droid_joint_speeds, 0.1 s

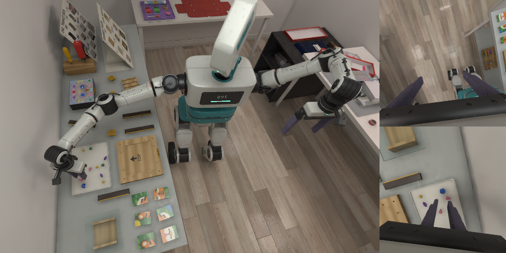R joints 55 76 -42 52 -104 96 -13, 385 -696 78, 0 1 -100, -27 -96 -1, 31. L joints -18 140 49 88 139 -106 35, 379 276 425, 0 0 -100, 0 -100 0, 128. Torso joints 308. Base. Camera 748 -304 1121, -50 15 -85, 11 99 10

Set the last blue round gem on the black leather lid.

[-0.11, -0.11, -0.05, -0.14, 0.01, -0.19, -0.11, 0.76, 0.01, 0.00, 0.00, 0.01, 0.00, 0.00, 0.01, 0.00, 0.000, 0.000, 0.000, 0.00]
